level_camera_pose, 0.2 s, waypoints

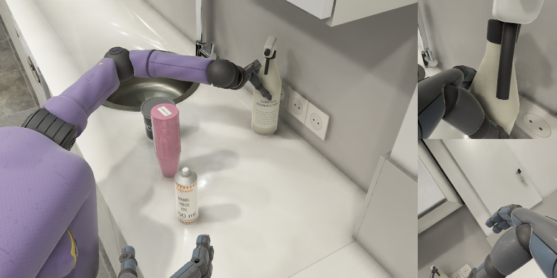R -54 441 306, 15 12 98, 96 -26 -12, 83, tips 17 -11 104, 26 92 107, 7 92 107. L 164 667 1025, 71 70 3, 4 0 -100, 73, tips 17 1 107, 26 -87 107, 7 -87 107. Camera 819, 0 64 77, 100 0 0
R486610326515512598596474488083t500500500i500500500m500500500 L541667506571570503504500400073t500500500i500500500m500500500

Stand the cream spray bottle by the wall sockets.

L541667506571570503504500400058t501487502i500512501m500507501
